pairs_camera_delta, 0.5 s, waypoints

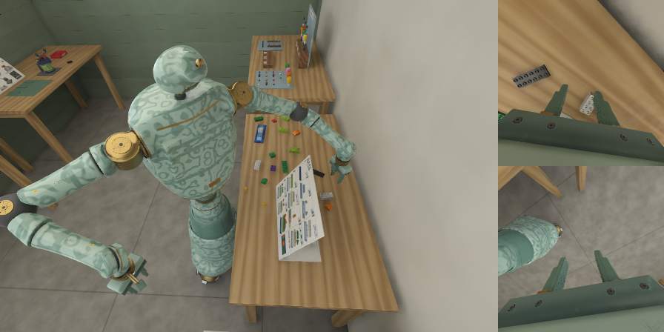R -382 405 813, 3 67 74, -35 70 -62, 50. L 471 61 1262, 4 67 74, 37 67 -64, 49. Base. Camera 1087, -3 -67 -74

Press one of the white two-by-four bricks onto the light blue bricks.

R: position x=+0 y=+0 z=+0 | L: position x=+9 y=+63 z=-25 rotation rx=+2.7 ry=+7.5 rz=-1.8
